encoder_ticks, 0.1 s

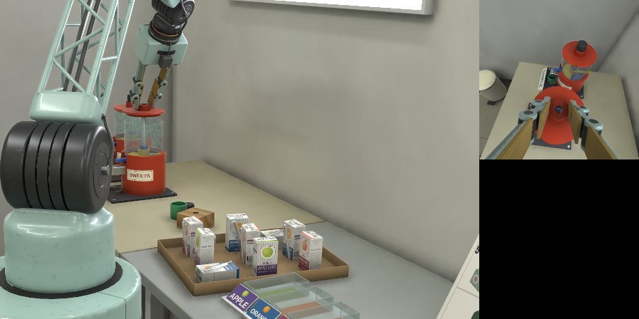R joints -19 41 84 38 33 116, 961 441 284, 31 46 -83, 82 -57 -1, 38. Torso joints 157. Base. Camera -869 -736 625, 88 41 -23, 43 -90 3
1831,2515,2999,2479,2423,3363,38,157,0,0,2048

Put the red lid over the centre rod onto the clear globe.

1831,2519,3007,2490,2414,3349,28,157,0,0,2048
